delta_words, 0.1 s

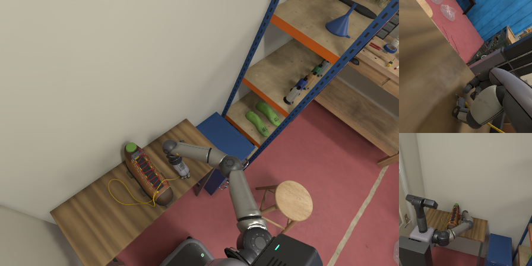R 87 1038 381, 0 100 0, 72 0 -70, 5, tips 15 27 91, 15 52 92, 6 37 62, -8 34 55. Base. Camera 1043, 14 84 52, 99 -17 0

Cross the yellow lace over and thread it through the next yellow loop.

R left 12 up 6 near 12 tipaway 0 close 1t500500500i501500500m500500500r500500500 B500500500
